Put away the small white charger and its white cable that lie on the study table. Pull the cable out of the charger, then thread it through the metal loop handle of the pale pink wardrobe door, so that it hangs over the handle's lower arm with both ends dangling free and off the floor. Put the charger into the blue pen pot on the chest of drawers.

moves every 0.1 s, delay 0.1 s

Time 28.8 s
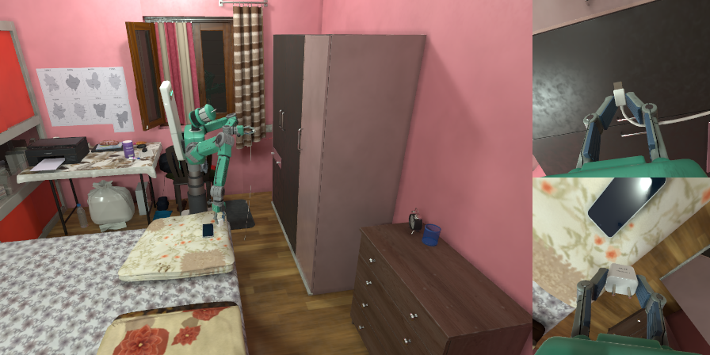C524 R421784706500600500571499570041e428663758 L471685898600500503500600500016e419683981

B505500495
B505499495
B505499495
B506499496
B506500496
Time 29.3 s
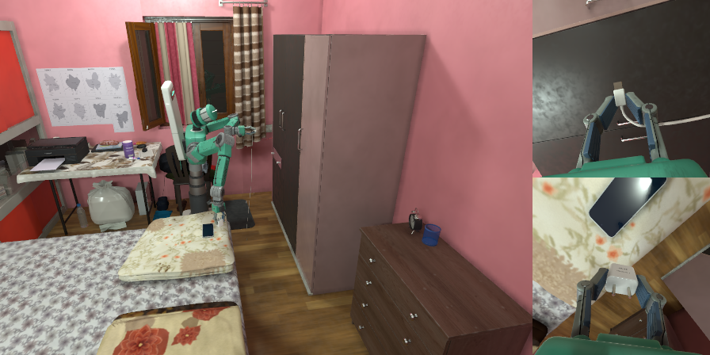C524 R421784705501600500572499569041e429663757 L474685896600500501500600500016e423683980

B505500495
B505500495
B505499496
B505499496
B505499496
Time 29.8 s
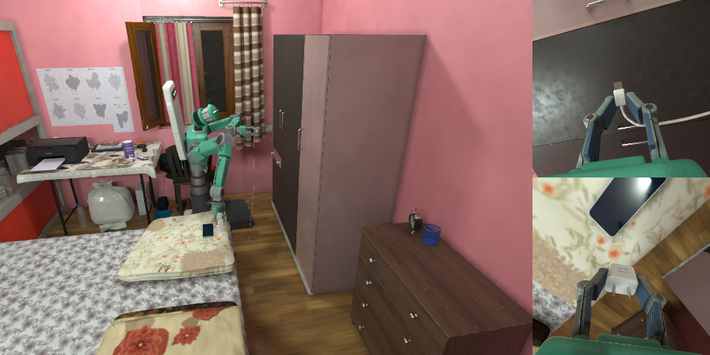C524 R421784704500600500573499568041e429663756 L477685894600500500500600500016e428683979

B505500496
B505500496
B504500496
B504500496
B504500496
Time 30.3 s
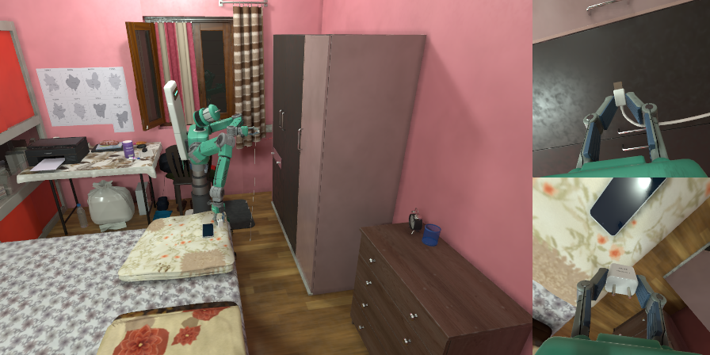C524 R420784703500600500574499567041e430663755 L480685892600500498500600500016e432683978

B504499497
B503499497
B503500497
B503500498
B503500498
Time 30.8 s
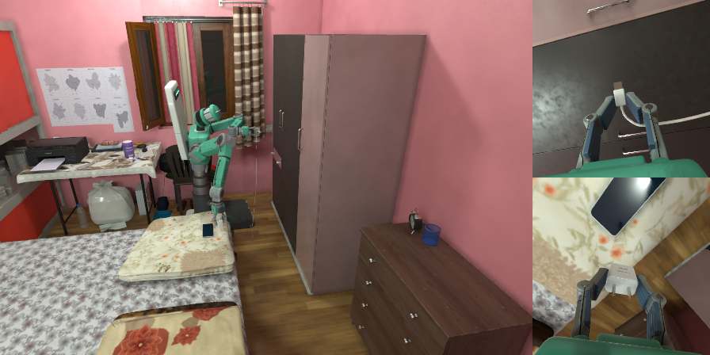C524 R420784702500600501575499566041e430663754 L481685891600500497500600500016e434683978

hold
B501500498
B501500499
hold
B501500499
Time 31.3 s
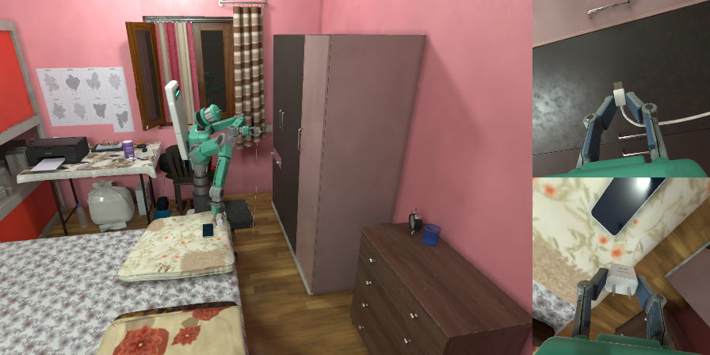C524 R420784702501600500575499566041e430663754 L482685891600500496500600500016e436683977

hold
B507499494
B520498483
B533496472
B539495467
